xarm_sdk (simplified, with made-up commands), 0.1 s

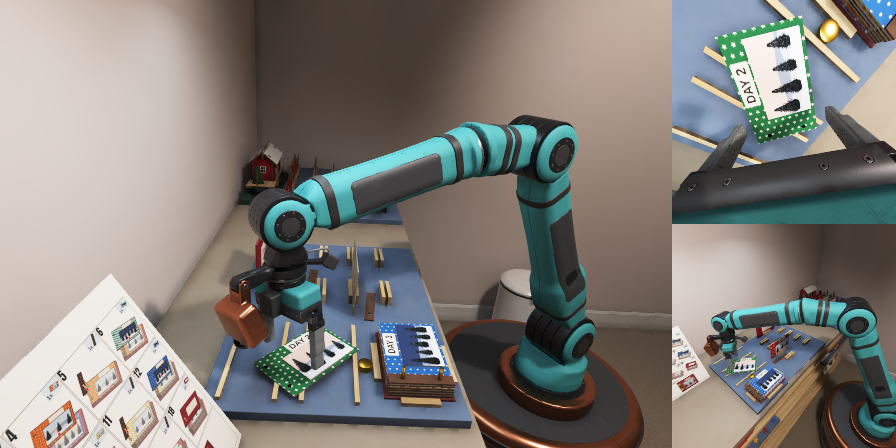R 393 -741 68, 9 9 -99, 73 67 13, 110. Base. Camera 970 -741 532, -92 10 -38, 9 99 5
arm.set_servo_cartesian([393.5, -741.5, 67.9, 172.7, 0.0, 132.5])
arm.set_gripper_position(847)
base.move(0.0, 0.0, 0.0)

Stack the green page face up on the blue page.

arm.set_servo_cartesian([394.1, -739.8, 65.5, 179.2, 0.0, 132.5])
base.move(-0.1, -0.1, 0.0)
